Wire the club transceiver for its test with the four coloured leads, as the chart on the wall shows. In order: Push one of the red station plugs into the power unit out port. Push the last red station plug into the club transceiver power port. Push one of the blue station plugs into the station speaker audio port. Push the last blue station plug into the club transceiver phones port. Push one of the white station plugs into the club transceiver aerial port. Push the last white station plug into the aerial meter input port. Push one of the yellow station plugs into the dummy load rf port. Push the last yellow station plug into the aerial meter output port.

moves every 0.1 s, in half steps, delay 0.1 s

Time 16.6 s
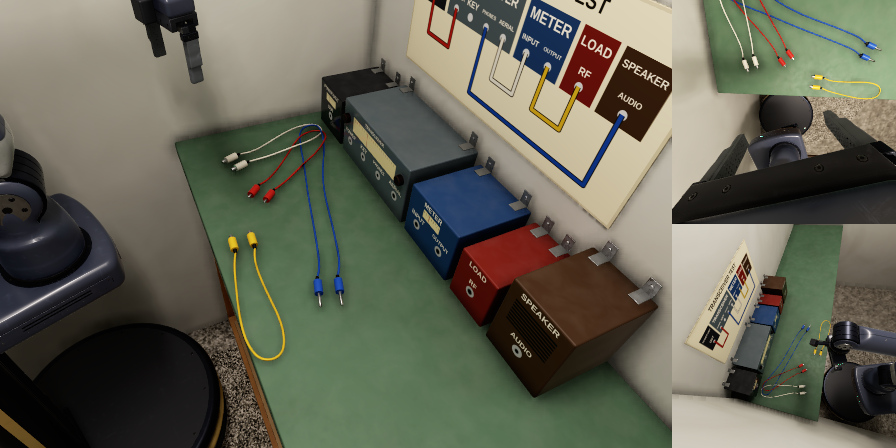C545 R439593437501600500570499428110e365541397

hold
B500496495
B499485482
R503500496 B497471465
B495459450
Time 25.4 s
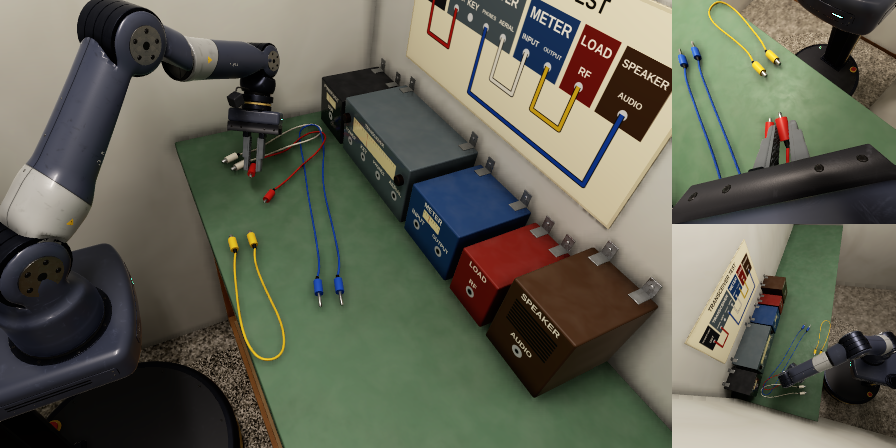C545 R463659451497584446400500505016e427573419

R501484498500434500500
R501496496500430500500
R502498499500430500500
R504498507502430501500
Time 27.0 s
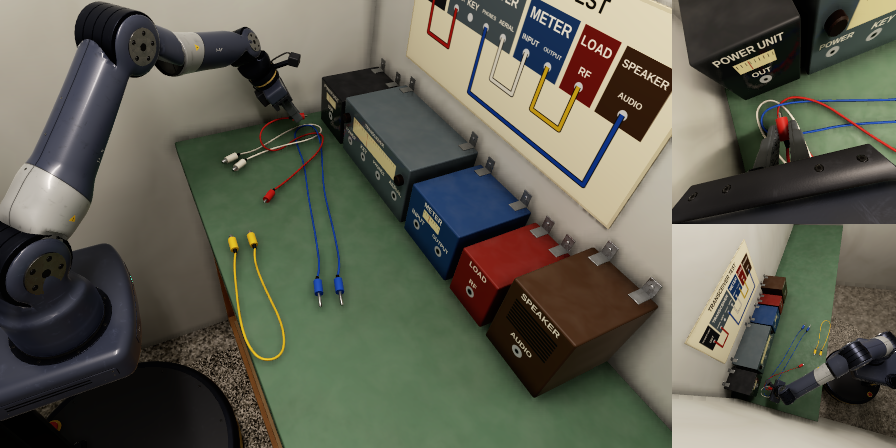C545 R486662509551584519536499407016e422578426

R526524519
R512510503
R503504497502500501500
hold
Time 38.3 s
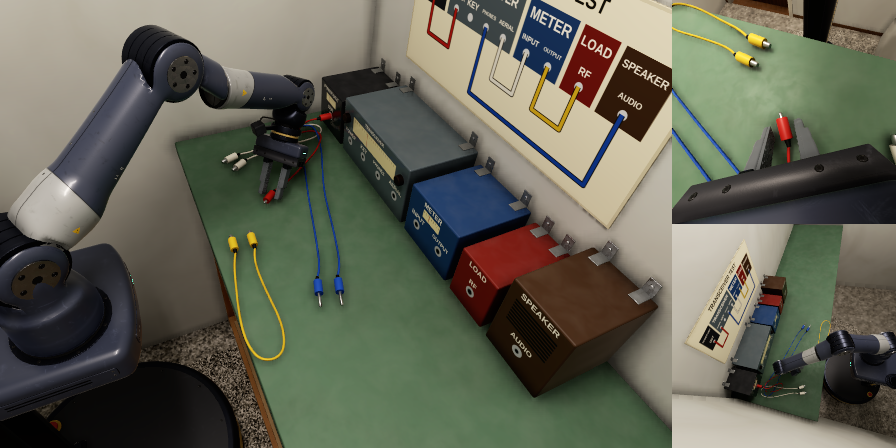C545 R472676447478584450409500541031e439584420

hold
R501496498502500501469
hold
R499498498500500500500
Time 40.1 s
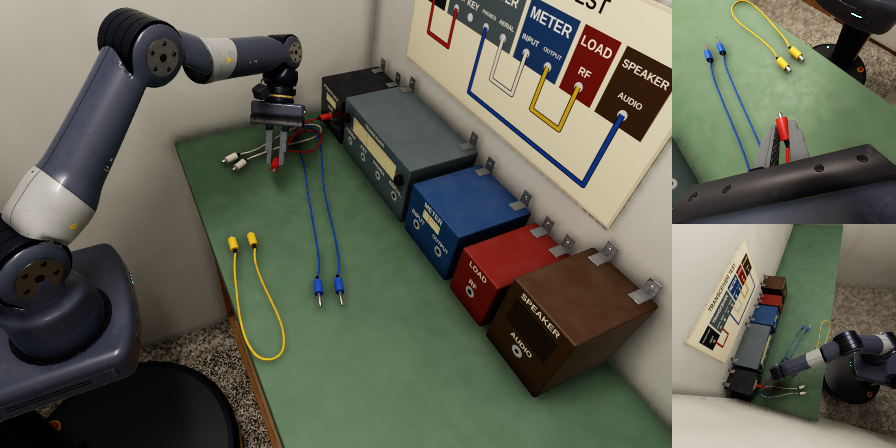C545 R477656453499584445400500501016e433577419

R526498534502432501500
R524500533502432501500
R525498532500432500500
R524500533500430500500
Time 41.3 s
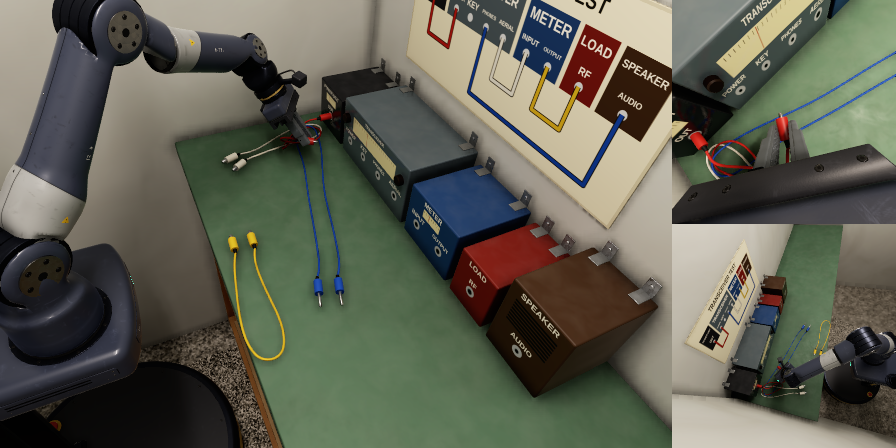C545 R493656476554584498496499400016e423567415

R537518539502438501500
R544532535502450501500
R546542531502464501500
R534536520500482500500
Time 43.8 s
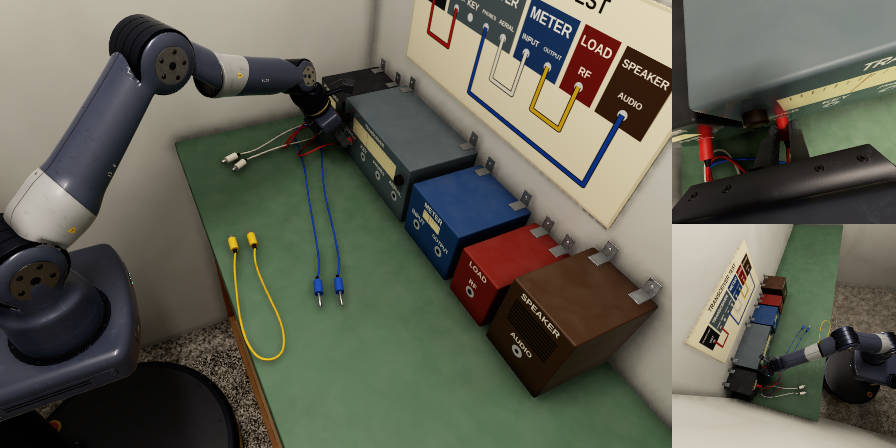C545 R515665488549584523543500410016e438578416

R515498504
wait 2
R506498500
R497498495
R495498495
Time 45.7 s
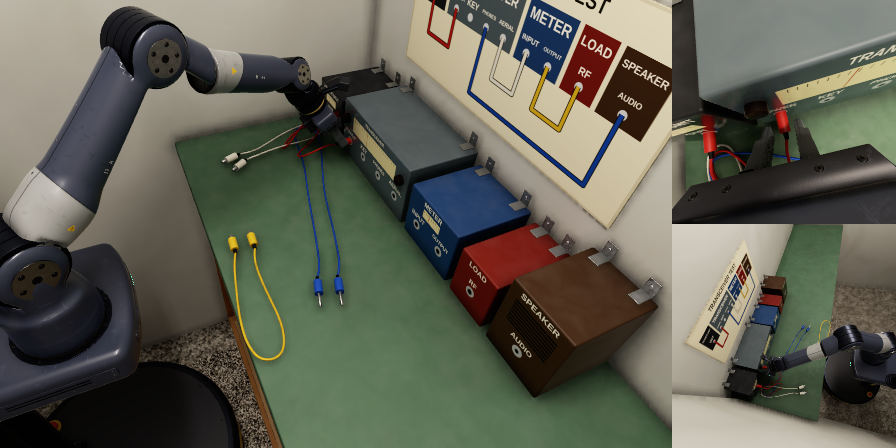C545 R512661486550583524543500410031e435574414

R472460412500540500500
R487478393498552499500
R502490378498562499500
R509498374500568500500
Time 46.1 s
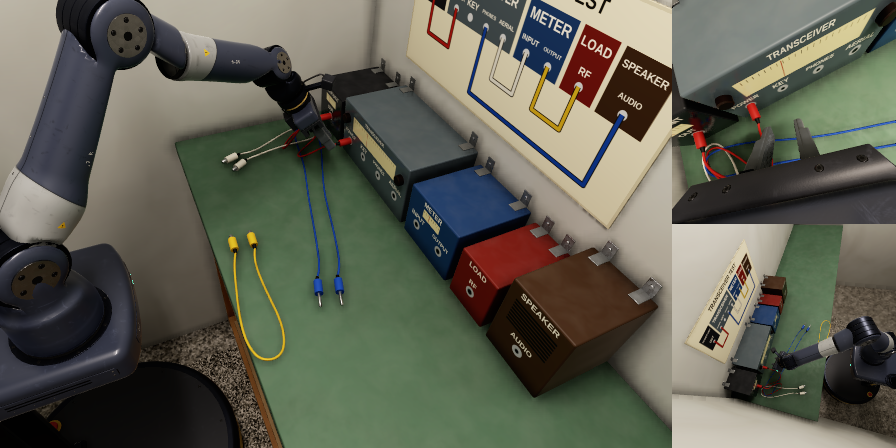C545 R506654469554583510518500402031e428563406

R510500372500570500500
R510500372498570499500
R509500368498570501500
R508500372499570502500
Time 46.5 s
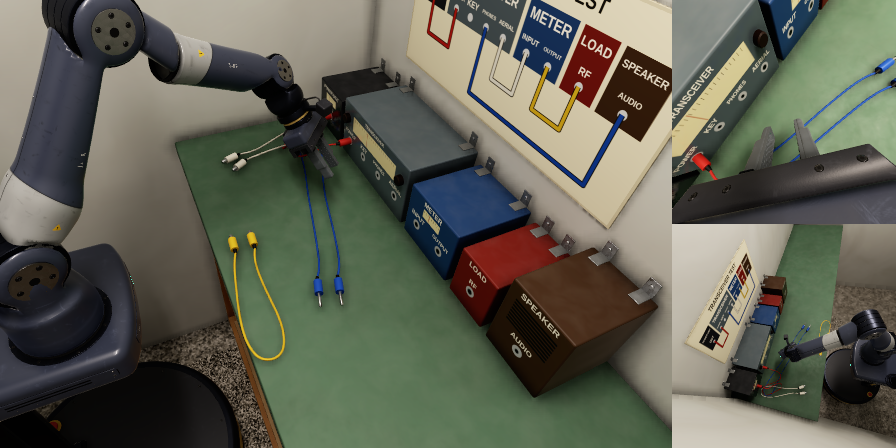C545 R508653442552583483468500405031e428560400

R509500374500570500500
R510500372498570499500
R508500372498570499500
R507504375500568500500
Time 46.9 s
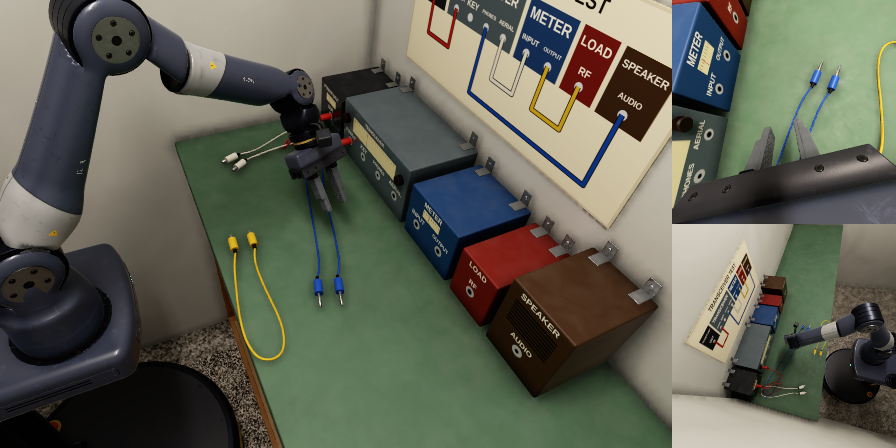C545 R510654415537584460426500433031e433559394

R507512382500564500500
R507524398498554501500
R504534424498540501500
R502534453500526500500
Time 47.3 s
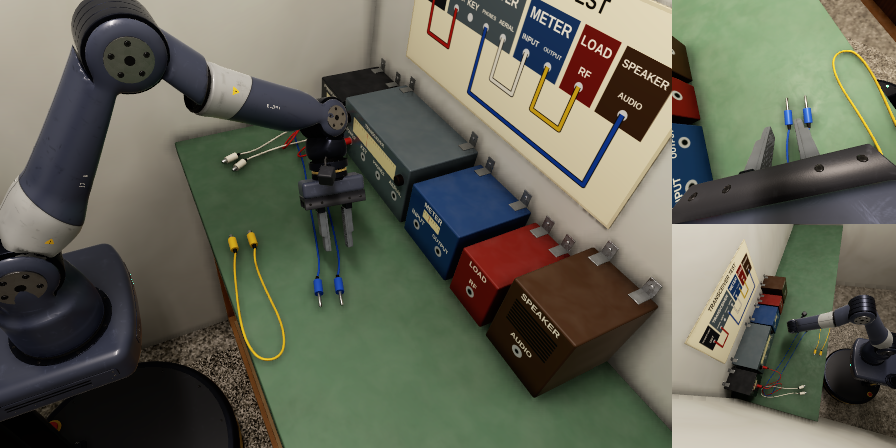C545 R511657390514584447403500474031e441562387

R499526479501512498500
R497514495
hold
hold
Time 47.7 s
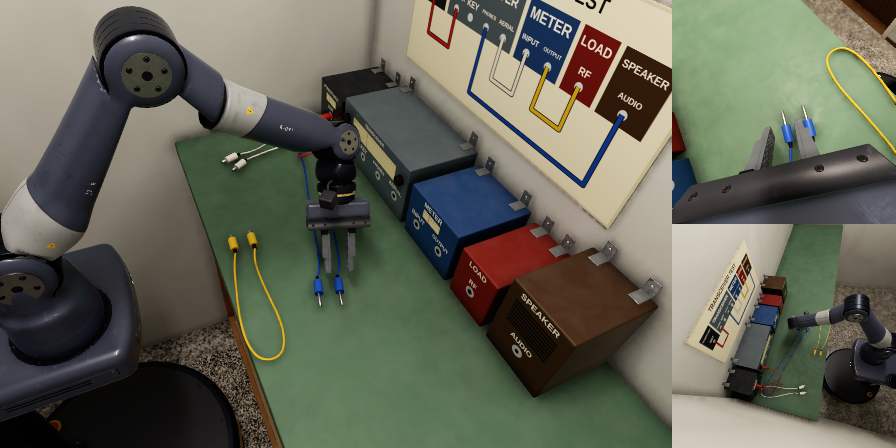C545 R512663384508584446401500486031e446564386

hold
R500500500500504500500
R502502501500510500500
R503514503500516500500
R503528505500518500500
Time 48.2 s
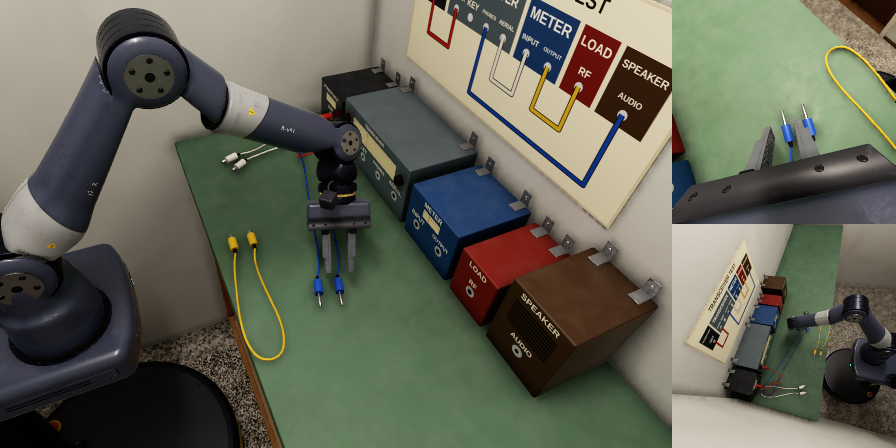C545 R512663384506584446401500489031e446565387

R501544502500514500500
R500552500500508500500
R499542498
R499526498
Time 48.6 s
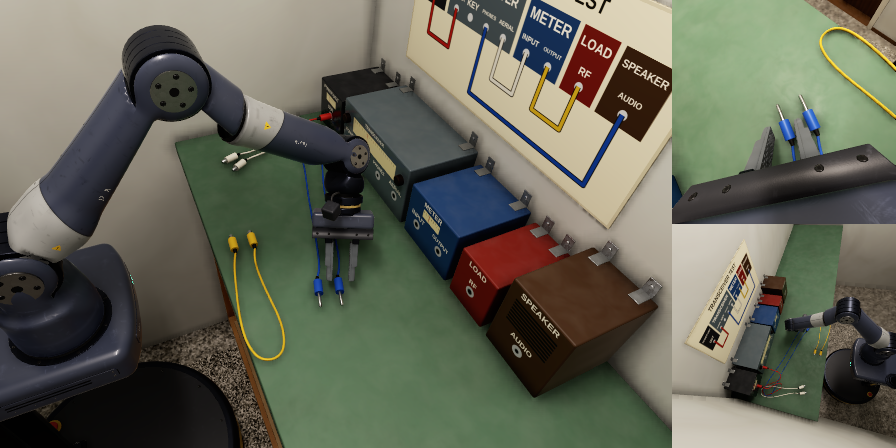C545 R513672385500584445400500499031e452571389

R499512498
hold
R498498499
R498498499500500500469
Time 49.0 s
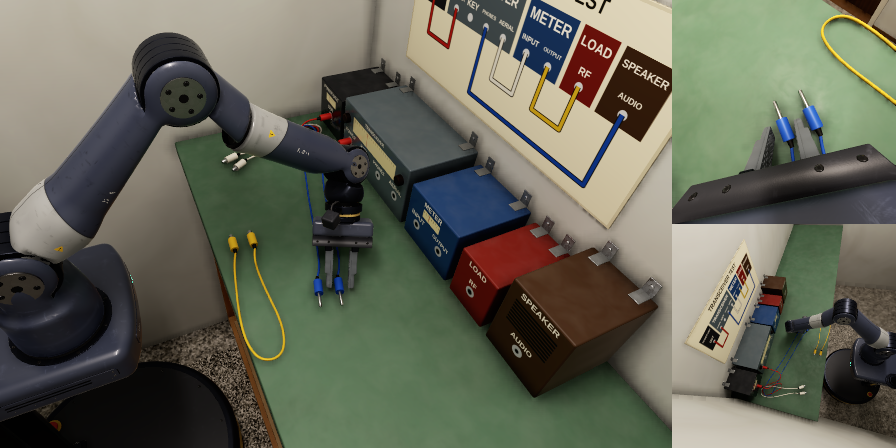C545 R513676385500584445400500499031e454573389

hold
hold
hold
hold
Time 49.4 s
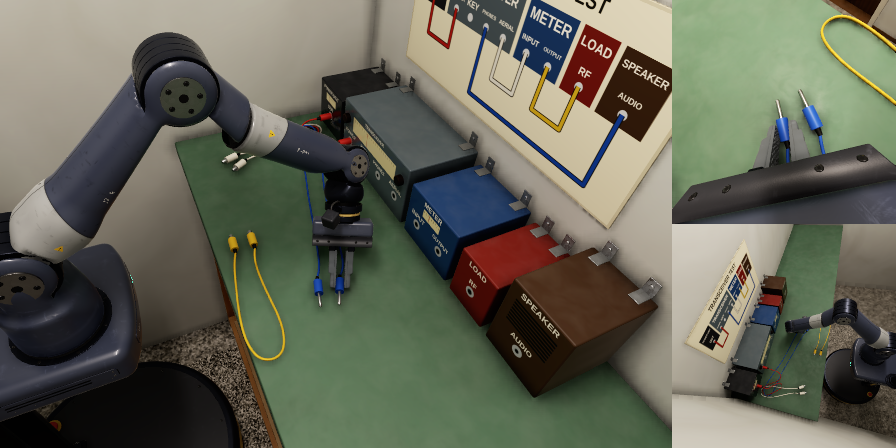C545 R513676385500584445400500500016e454573390

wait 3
R499484498
R501466496502498501500
R509438490502492499500
R523416477504484499500
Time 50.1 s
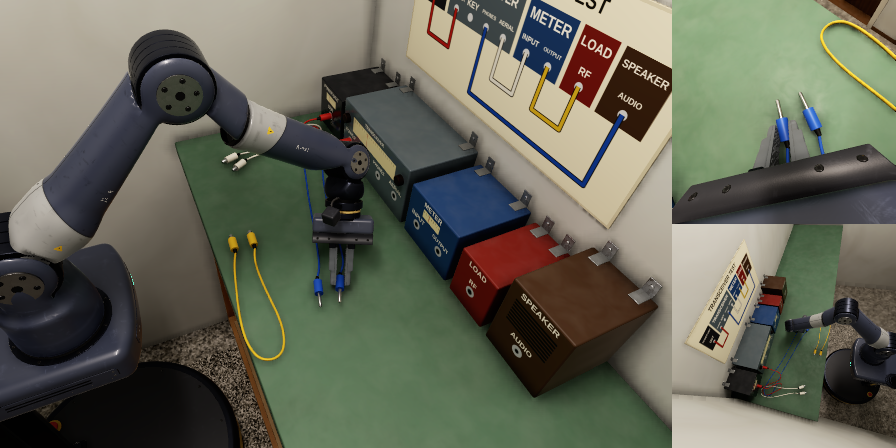C545 R513672385500584446400500499016e452572389

R545420454510466503500
R568440433514450504500
R584464419517438505500
R592484413519432505500
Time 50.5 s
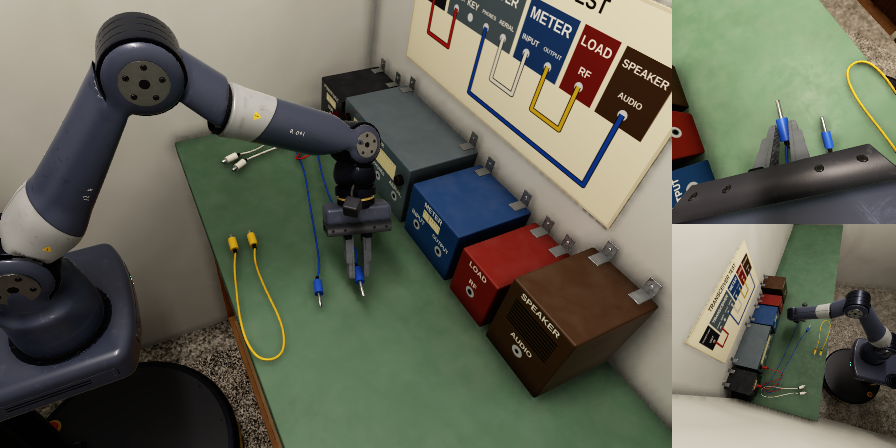C545 R522657376512587453403499475016e447563380

R595496410515430506500
R593498409511428507500
R595498410507428504500
R592498413504428501500
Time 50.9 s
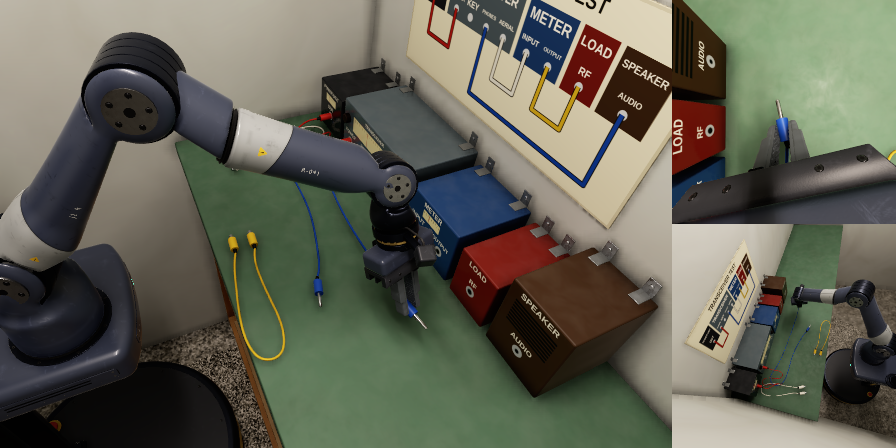C545 R543655357526593473429499430016e452565366

R576500425499428496500
R559500441498428491500
R536498468498428485500
R518500488498428483500
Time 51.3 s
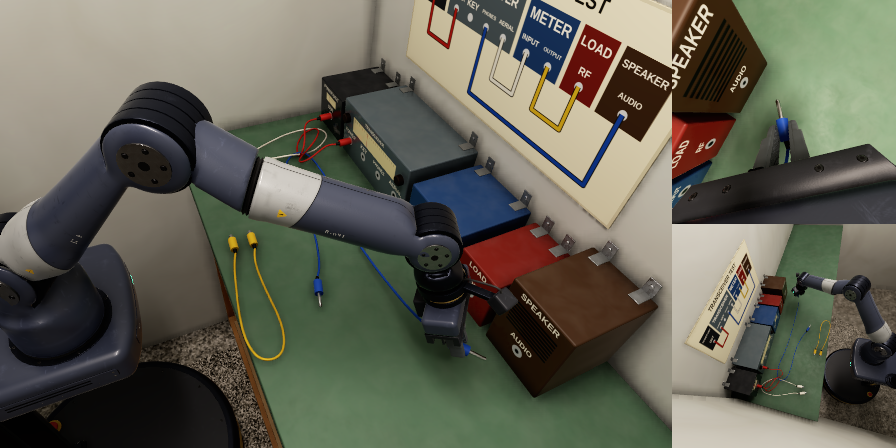C545 R560654341537592490474500404016e459572354

R510504501501430482500
R512516508503434482500
R524532513504446485500
R533542517503462488500
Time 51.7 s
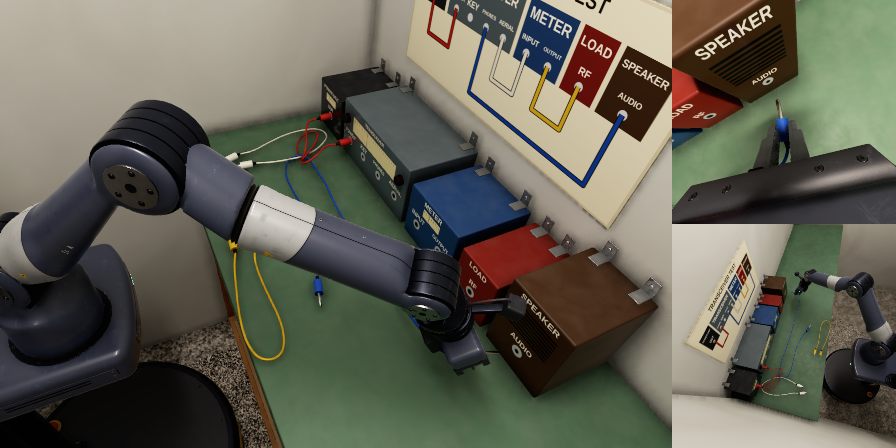C545 R563656340548587512525500403016e459573347

R529538516502480494500
R518524511501492498500
R507510506
hold
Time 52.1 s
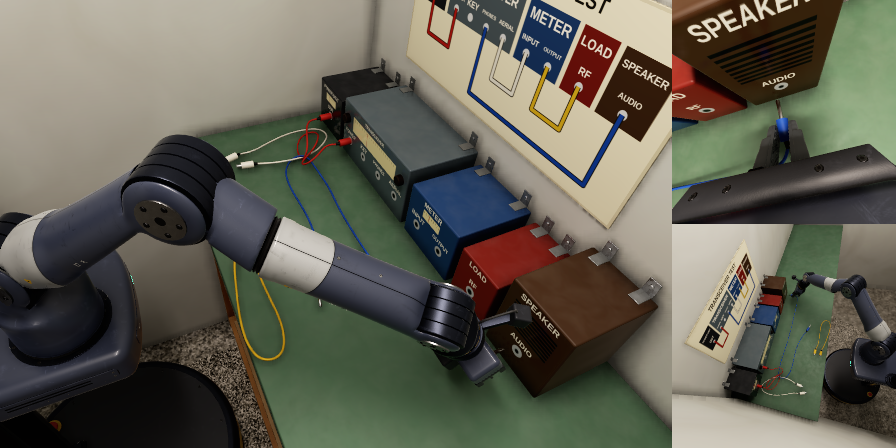C545 R570664343549584523542500409016e465581345

hold
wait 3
R498496501
hold
hold
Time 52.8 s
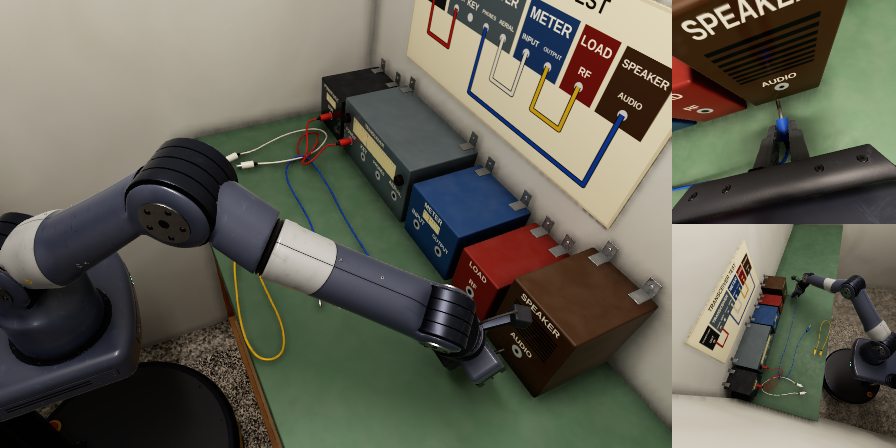C545 R570664343549584523542500409016e465582345

hold
R503500495
R510500492499498502500
R513502489499498504500
R515502492497500503500
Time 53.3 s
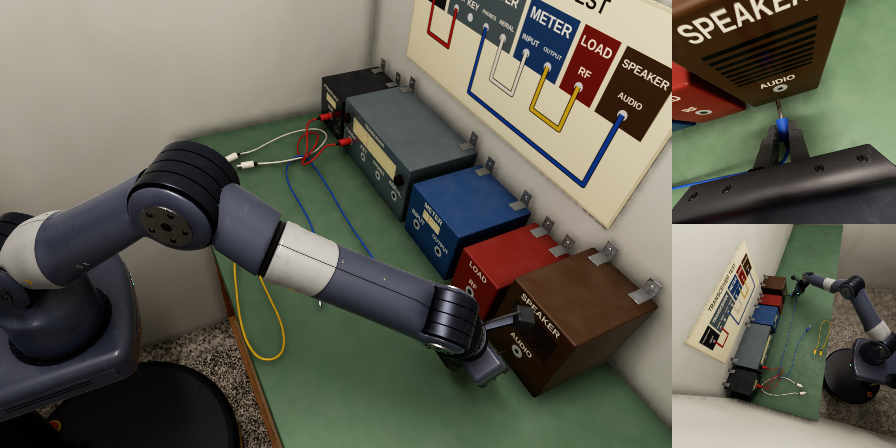C545 R571664342549584523543500410016e466583344

R511500497
R510500501499500502500
R510498503
R509498505
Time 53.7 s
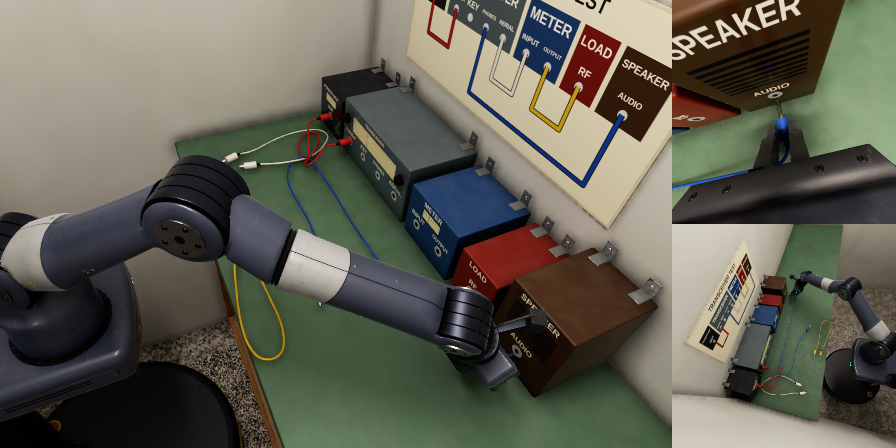C545 R574665341547586522543500410016e468588344

R507500506
R507500504
R511500507
R516498509
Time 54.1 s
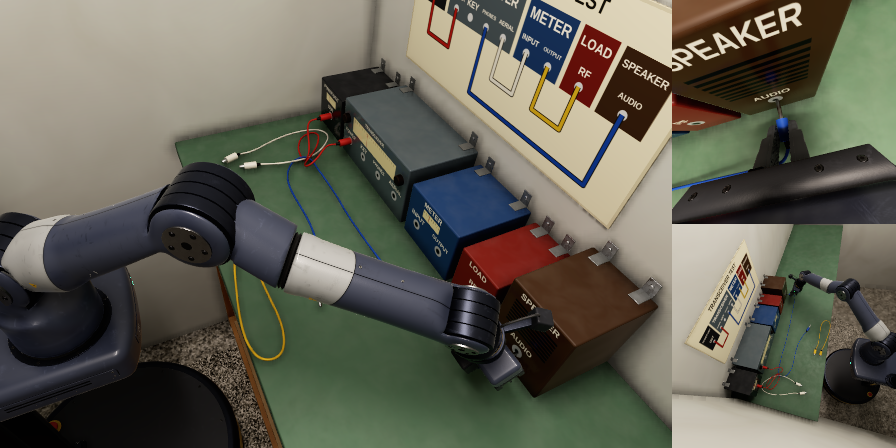C545 R575665342546586522543500410016e470590344

hold
hold
hold
R512500507
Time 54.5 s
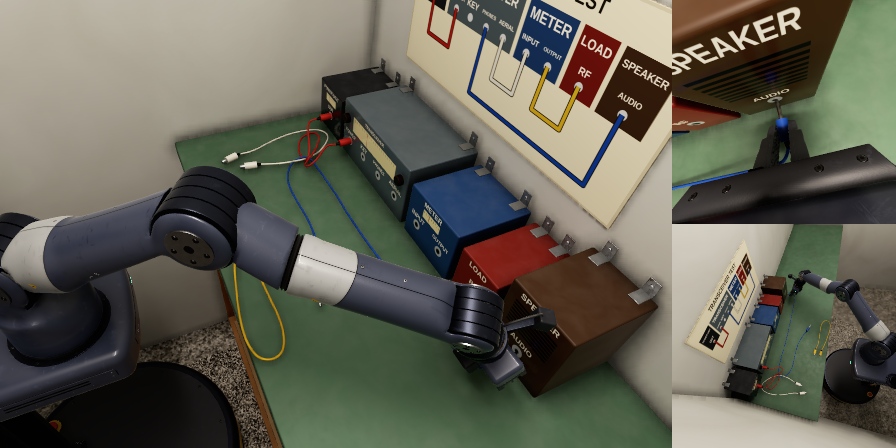C545 R576665342544587521543500410016e470591344

R509500506
R501500502
R494500500
R488498499
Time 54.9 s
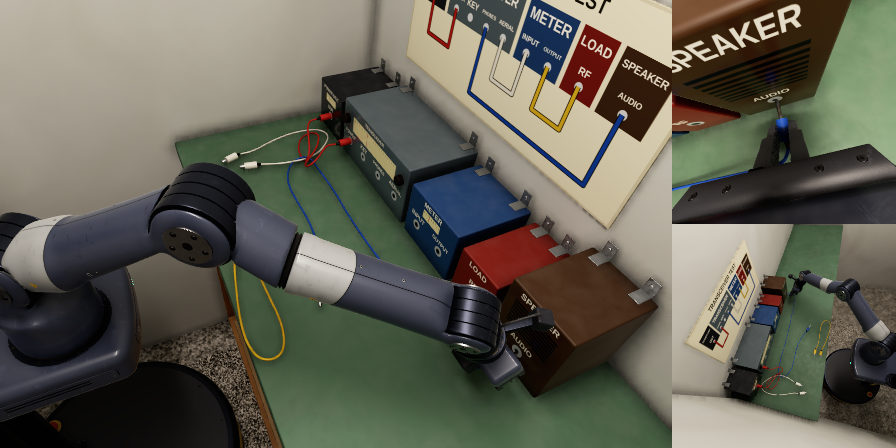C545 R575665342546586522542500409016e470590344

R484496498
R483494502
R480494505
R481494507
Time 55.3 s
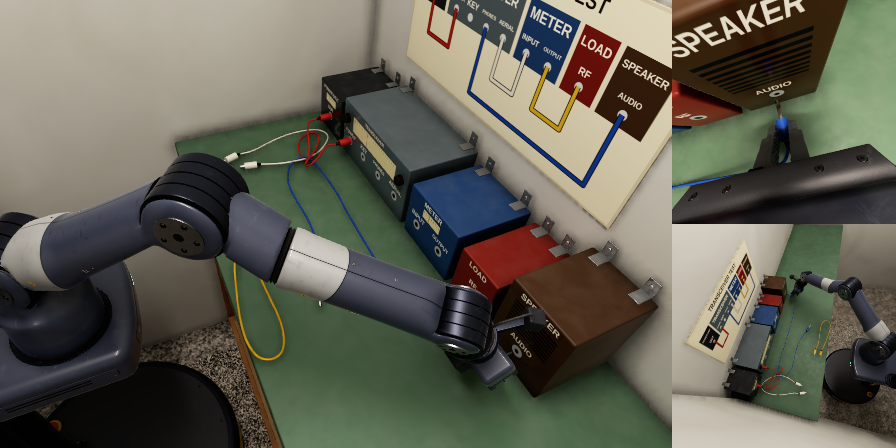C545 R573665342547586522543500410016e468586344

R486496507
R491498504
hold
hold
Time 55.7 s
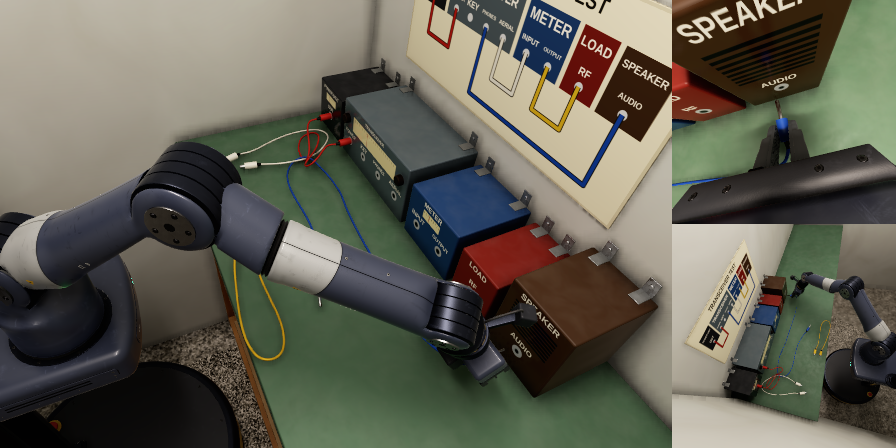C545 R570665343547586522543500410016e466583345

hold
R505498497501500498500
R512498493502498494500
R515500492502498494500
R512498493503500495500
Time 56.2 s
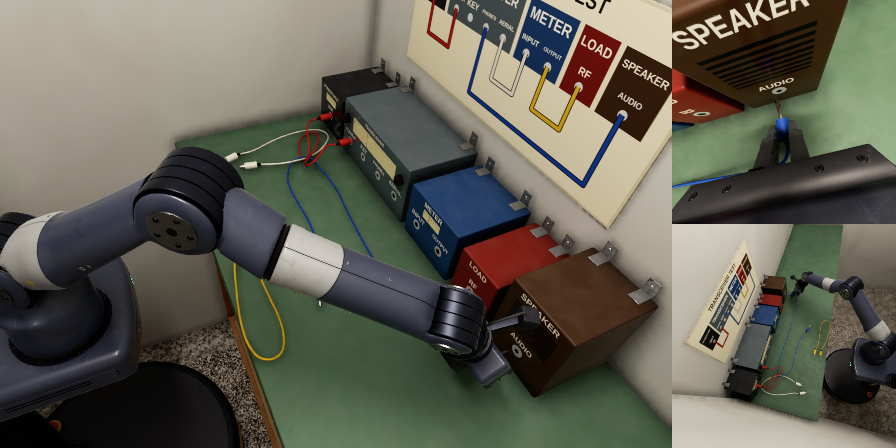C545 R572665342548585523543500410016e467584344

R511498497
R508498500
R507500504
R507498504
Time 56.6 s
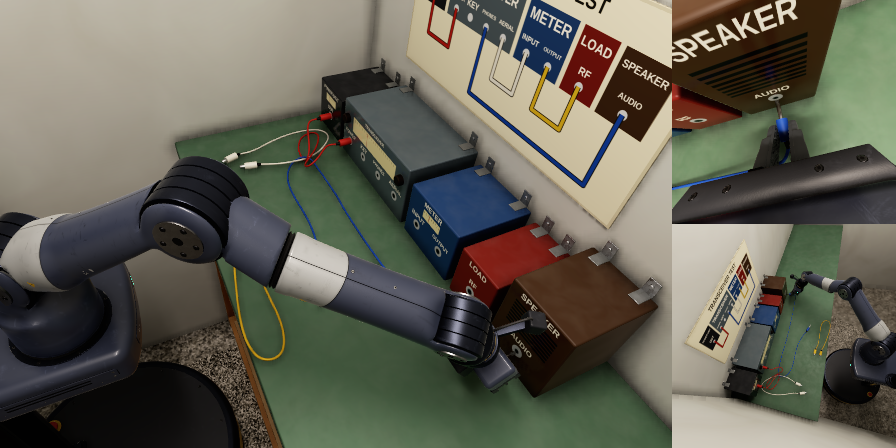C545 R575665342550583524543500410016e468587343

R507500504
R509500505
R511498505
R509498505
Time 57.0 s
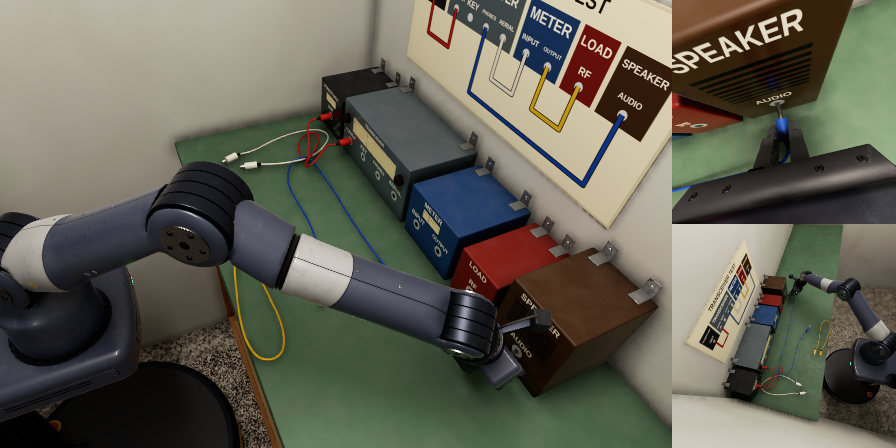C545 R577665343549583524543500410016e469589344

R505498503
hold
hold
R509498505
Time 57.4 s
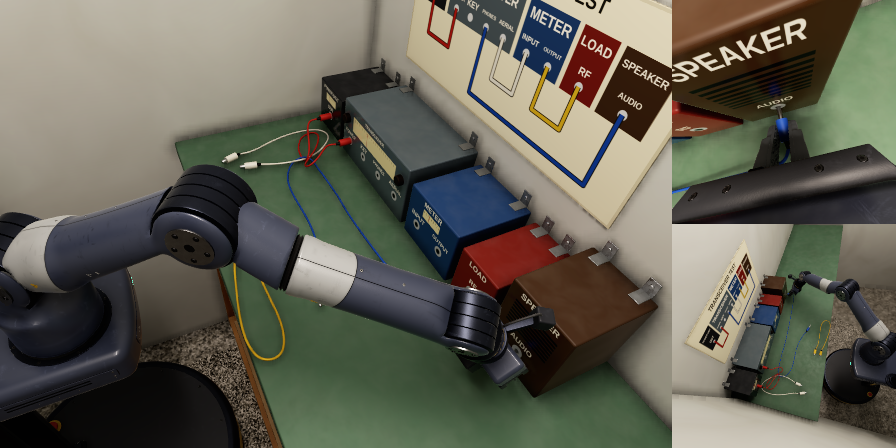C545 R578665343549584524543500410016e470590344

R520498510
R527498514
R528498512
R533498515
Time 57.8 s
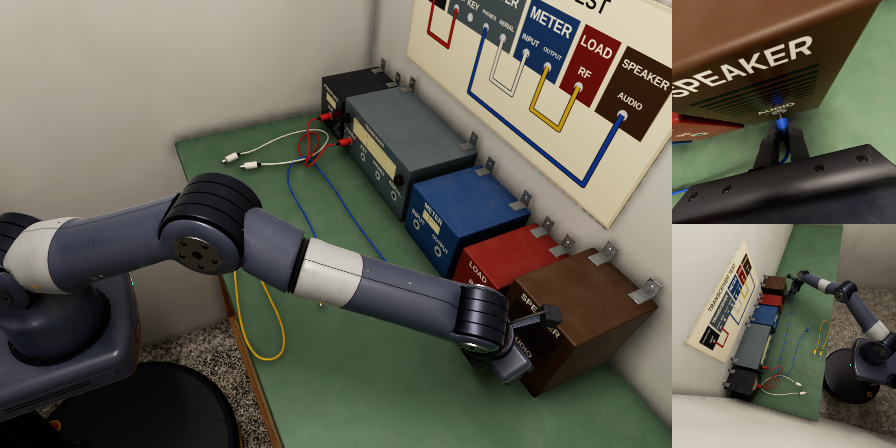C545 R580665344548585524543501410016e472594345

R533500515500500494500
R522498510
hold
R519498507
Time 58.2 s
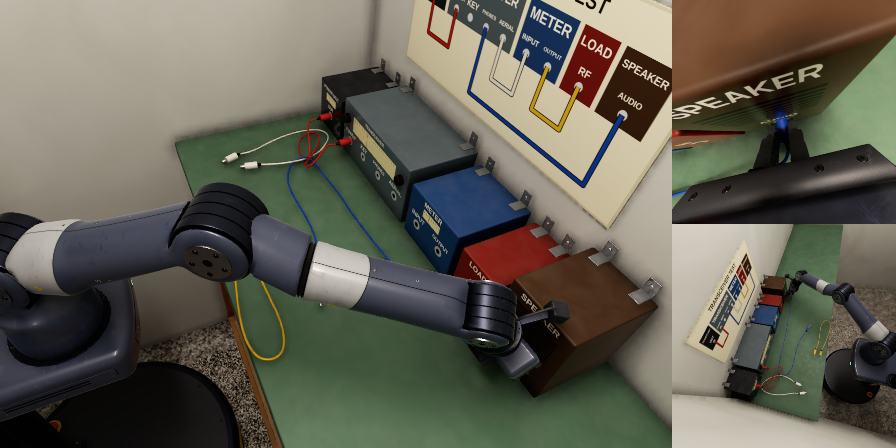C545 R582665345547585523544501410016e474598345

hold
hold
R508498502
R498498499
R497498497
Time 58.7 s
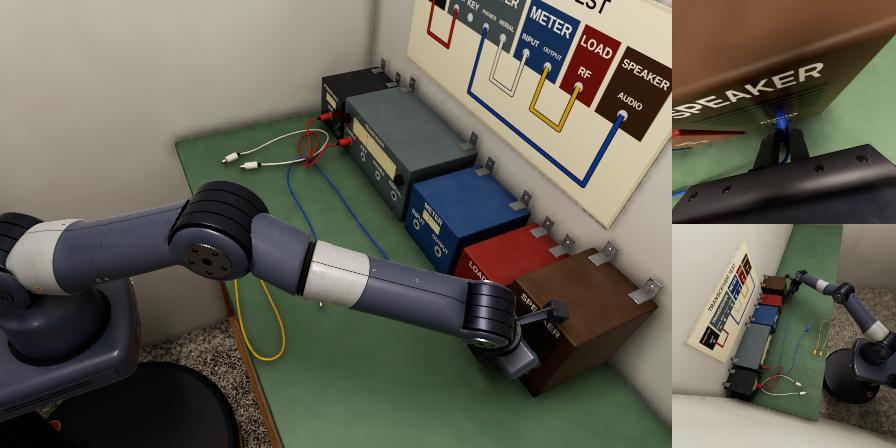C545 R582665345548584523543500410016e474597346

R496498499
hold
hold
R496498499501500498515
hold
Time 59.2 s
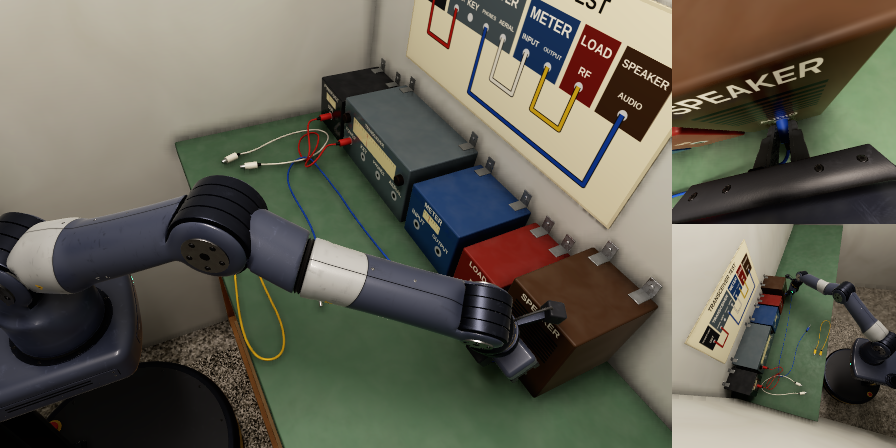C545 R582665345549584523543500410016e473595345

hold
hold
R498496499
R490488497
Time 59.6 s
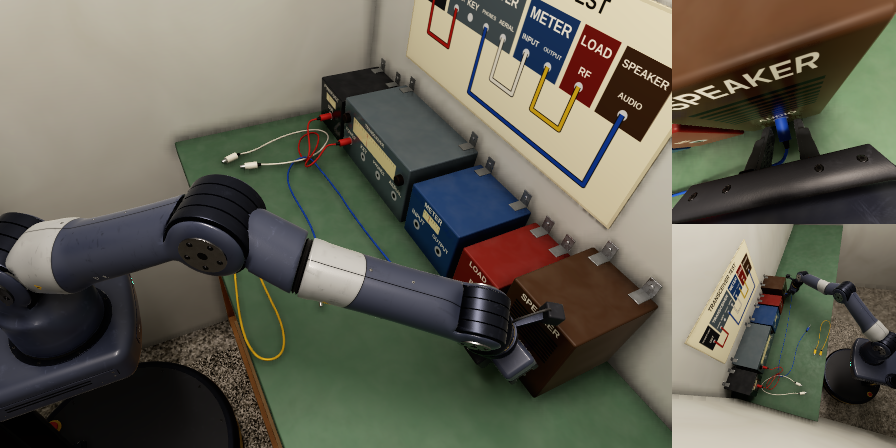C545 R582665345550583523543499410031e472595345

R479476492
R465460484499506502500
R454452479498514506500
R455454484497530510500
